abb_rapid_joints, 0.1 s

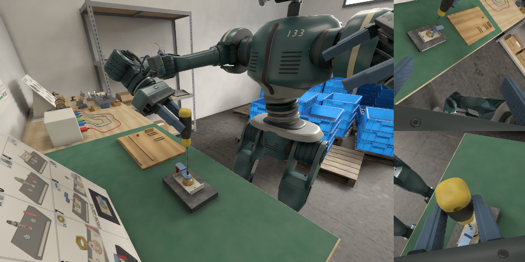R joints 80 23 -75 68 -55 87 -77, 486 -14 219, -41 63 -66, 85 53 -2, 33. L joints 8 55 40 140 -61 92 13, 283 230 350, 34 -76 -55, -75 -57 34, 110. Torso joints 460. Base. Camera 716 337 388, -56 -72 -42, -78 63 -3
T_ROB_R: MoveAbsJ [79.7,23.1,-74.8,68.1,-55.4,87.0,-76.8], vmax, fine, tool0;
T_ROB_R: g_MoveTo 32.7;
T_ROB_L: MoveAbsJ [8.1,55.0,40.0,140.1,-60.8,91.9,13.1], vmax, fine, tool0;
T_ROB_L: g_MoveTo 110.0;
Set_torso [460.4];
Set_base [0.0,0.0,0.0];

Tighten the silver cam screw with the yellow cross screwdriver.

T_ROB_R: MoveAbsJ [79.2,23.1,-74.9,68.0,-55.8,86.6,-77.3], vmax, fine, tool0;
T_ROB_R: g_MoveTo 0.3;
T_ROB_L: MoveAbsJ [8.2,55.0,39.7,140.0,-60.9,91.8,13.0], vmax, fine, tool0;
Set_base [-0.1,-0.1,0.0];
